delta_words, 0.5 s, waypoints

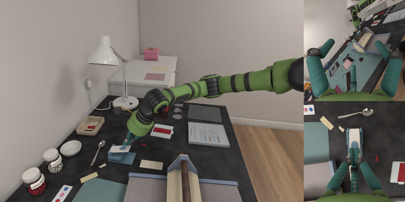R -101 462 512, -49 86 10, -24 -25 94, 2. L 311 300 51, -63 7 77, 77 16 62, 102. Camera 555, 0 48 88, 100 0 0

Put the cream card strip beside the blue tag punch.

R right 95 down 5 near 28 tipnear 1 ccw 1 tipright 4 open 52 L right 0
